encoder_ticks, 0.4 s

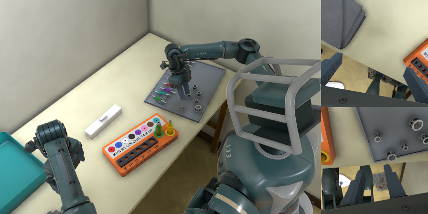R joints 94 44 -91 89 -73 106 39, 442 -235 134, -34 0 -94, 12 -99 -4, 34. L joints 122 54 -108 83 107 -100 42, 490 352 251, 0 0 -100, 26 -97 0, 110. Torso joints 268. Base. Camera 19 542 1060, 38 -53 -76, -81 -59 1
3112,2550,1017,3056,1216,3256,2495,34,3431,2667,818,2995,3265,909,2530,110,268,0,0,2048

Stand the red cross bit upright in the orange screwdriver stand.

3112,2549,1017,3056,1216,3256,2496,34,3431,2668,818,2995,3265,909,2530,110,268,-9,-40,2106
